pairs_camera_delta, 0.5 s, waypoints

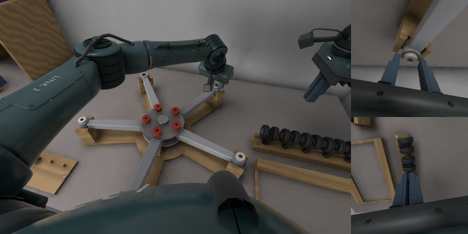R 361 -56 438, -2 67 74, 17 -73 66, 3. L 166 -134 657, 28 28 92, -81 -44 38, 34. Base. Head 15 49. Camera 530, 0 -65 -76

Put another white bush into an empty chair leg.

R: position x=+0 y=+0 z=+0 grip=+4 | L: position x=-87 y=+12 z=-39 rotation rx=-3.5 ry=-5.2 rz=-5.4 grip=+3 | base forward=+0 left=+0 turn_left=+0.0
